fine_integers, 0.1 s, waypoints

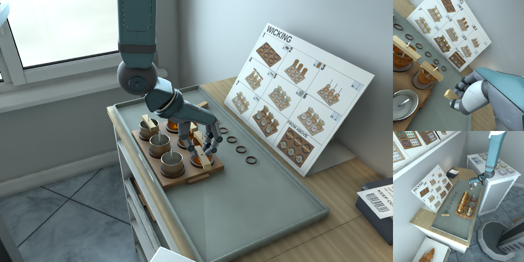R 514 11 131, 6 -13 -99, 98 17 4, 11, tips 15 33 124, 22 59 125, 4 60 125. Camera 426 -598 627, 11 81 -58, 99 -13 0
51411,1068,13080,19401,23054,-865,1120,1516,3329,12366,2152,5882,12531,382,6016,12475

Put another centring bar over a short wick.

45728,6811,12274,17773,24371,-777,0,1621,4621,11960,2078,4939,12212,414,5566,12370
